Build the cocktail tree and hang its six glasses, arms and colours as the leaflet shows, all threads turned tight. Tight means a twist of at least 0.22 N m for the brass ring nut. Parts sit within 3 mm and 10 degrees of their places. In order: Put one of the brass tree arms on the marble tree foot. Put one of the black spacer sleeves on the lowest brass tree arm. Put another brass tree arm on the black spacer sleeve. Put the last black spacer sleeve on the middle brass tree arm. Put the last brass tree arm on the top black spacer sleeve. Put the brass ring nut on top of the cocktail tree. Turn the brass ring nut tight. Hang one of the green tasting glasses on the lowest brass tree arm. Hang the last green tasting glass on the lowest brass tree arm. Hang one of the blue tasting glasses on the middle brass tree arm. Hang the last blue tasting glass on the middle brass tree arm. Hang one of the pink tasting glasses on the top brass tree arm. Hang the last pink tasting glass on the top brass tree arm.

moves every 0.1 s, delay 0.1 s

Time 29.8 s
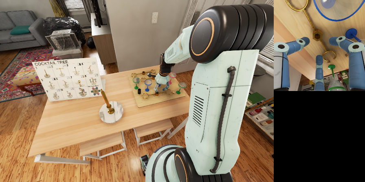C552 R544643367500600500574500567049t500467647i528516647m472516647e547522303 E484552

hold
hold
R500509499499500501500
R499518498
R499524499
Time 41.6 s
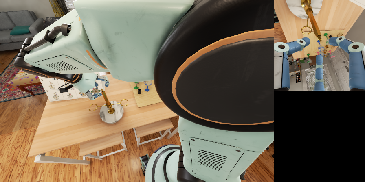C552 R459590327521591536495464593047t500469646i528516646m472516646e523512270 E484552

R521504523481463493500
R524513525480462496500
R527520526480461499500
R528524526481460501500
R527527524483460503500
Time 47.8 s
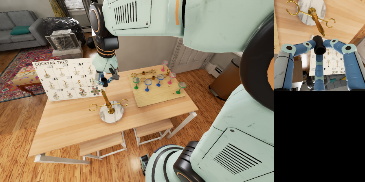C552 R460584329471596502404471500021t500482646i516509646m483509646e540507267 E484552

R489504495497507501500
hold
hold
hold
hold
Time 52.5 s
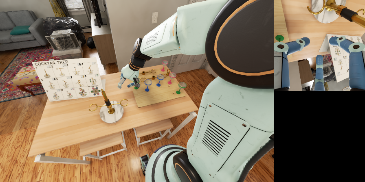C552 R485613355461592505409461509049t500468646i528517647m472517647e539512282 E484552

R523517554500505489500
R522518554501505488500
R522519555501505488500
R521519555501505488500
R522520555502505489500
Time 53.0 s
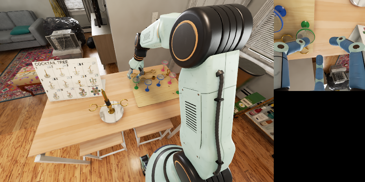C552 R498622384481598506404480518049t500468646i528517647m472517647e534525304 E484552

R522521554502504490500
R522523553502504491500
R523525553502503493500
R522526551502503495500
R523528550
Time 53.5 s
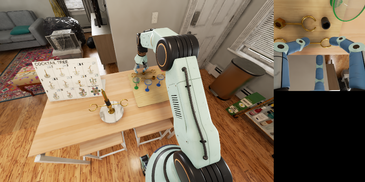C552 R510634413496600509403494523049t500468646i528517647m472517647e533548326 E484552

R521526546
R517521536501501500500
R511515524
R505508511
hold
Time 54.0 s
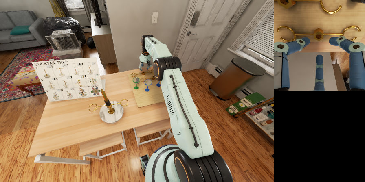C552 R518643428497600509403494525049t500468646i528517647m472517647e535572337 E484552

hold
hold
R500509500
R500518499501501499500
R500525498
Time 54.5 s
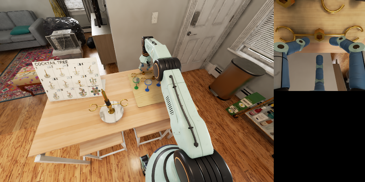C552 R518647429497599510403495525049t500468646i528517647m472517647e535572337 E484552

R500525499
R500521500
R500514500
R500507500
hold
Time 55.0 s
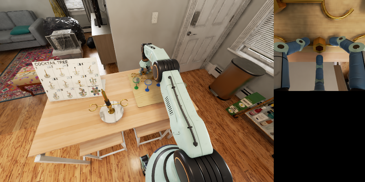C552 R518657428498599511403495526049t500468646i528517647m472517647e535575338 E484552

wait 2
R500501500t500511500i490494500m510493500
R499501501
R499501501t500511500i490494500m511493500
Rt500503500i498498499m502499499
Rt500504498i494496497m507496496
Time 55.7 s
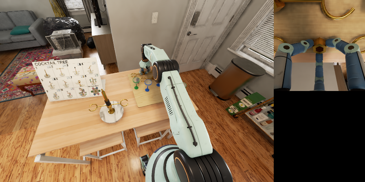C552 R518657429498599511403495526030t500478647i520512647m481511648e535575338 E484552

Rt500510495i485492492m515492491
Rt500516492i479488488m521488487
Rm520489489
Rm518489490
Rt500514493m517490491
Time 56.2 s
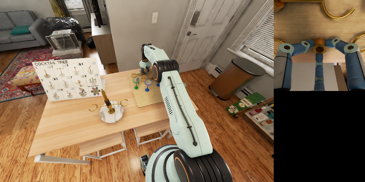C552 R518657428498599511403495526026t500479646i520511646m483510645e535576338 E484552

hold
hold
R500489500
R500475498500501500500
R496459493500504501500
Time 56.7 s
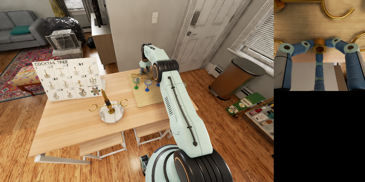C552 R518654428498599511404495526026t500479645i520511646m483510645e535573337 E484552

R492447486499508501500
R487443479499513501500
R484443473499516502500
R481447468498520502500
R478450464498523501500
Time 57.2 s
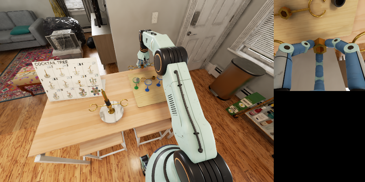C552 R513629420497599511410493543026t500479645i520511646m483510645e533554329 E484552

R474456459497526501500
R471462455496529501500
R470468452496531500500
R468473449496532500500
R467476448496534499500
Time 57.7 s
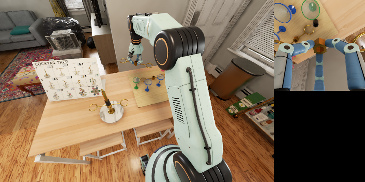C552 R497605395501600507447495584026t500479645i520511646m483510645e528530308 E484552

R466477448496535499500
R466479447497535498500
R466480447497535498500
R466482446498535498500
R466483446499535498500
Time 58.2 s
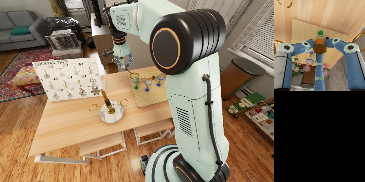C552 R479593366507600500508499600026t500479645i520511646m483510645e524521293 E484552

R466485445499536498500
R466489446500535498500
R469494448501532499500i479489488m516490492
R472499451501529500500
R480502463501522500500
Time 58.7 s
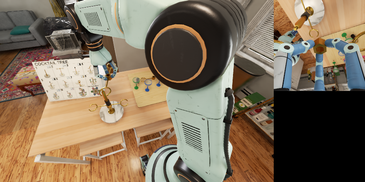C552 R462587337510599497566496575026t500479645i520511646m483510645e521516281 E484552

R487504477501514500500
R494503489500507500500
R498501497
hold
hold
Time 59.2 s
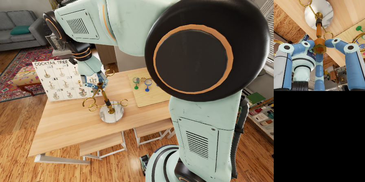C552 R457588328510599497579494562026t500479645i519511646m483510646e521515278 E484552

R500503499499505501500
R501507499499510502500
R501510499500509501500
R501512499500506501500
R500514500500503501500
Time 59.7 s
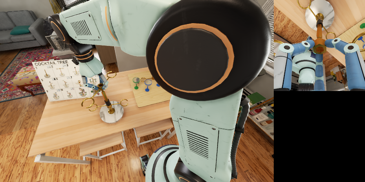C552 R457592327508600495585496552026t500479645i519511646m483510646e521515279 E484552

R500514500
R499515500
R500517500
R500524500
R500531500
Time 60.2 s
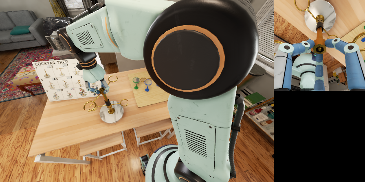C552 R457601327507600495586497551026t500479645i520510646m483509646e520516280 E484552

R501534500
R501534500
R501527500
R500517500
R501508500
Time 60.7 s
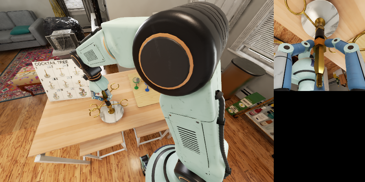C552 R457617327507600495586497551026t500479645i520510646m483509645e516519283 E484552

hold
Rt501515493m515491492
R500500500
Rt501512495i483493492m512493494
Rt500504499i494497498m504498499
Rt500499500i501500500m499500500
